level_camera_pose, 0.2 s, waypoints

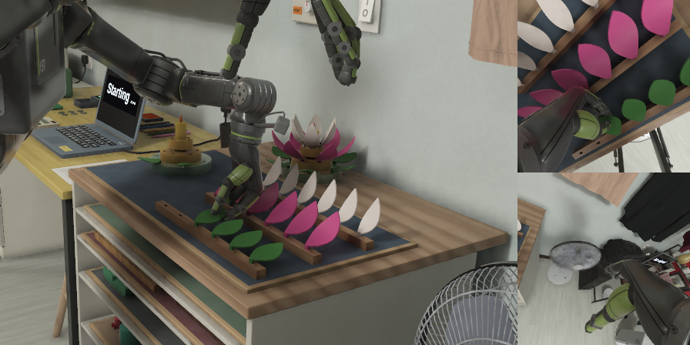R 33 107 710, 0 100 -1, 100 0 8, 96, tips 15 -12 123, 21 106 124, 4 106 125, -13 107 122, -28 104 102. L -56 448 1198, -63 66 -41, -55 -75 -37, 0, tips 15 -39 124, 23 -53 125, 6 -52 125, -10 -40 64, -21 -39 58. Base. Camera 493, 1 29 96, 100 -4 0
R508527427500600499600500508096t500500500i500500500m500500500r500500500l500500500 L486612550437566459445425463000t500500500i500500500m500500500r500500500l500500500 B500500500

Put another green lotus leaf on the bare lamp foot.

R508527428500600499600500508096 L486607551433561457449420467000t502485494i498506498m499507497r500500497l501500497
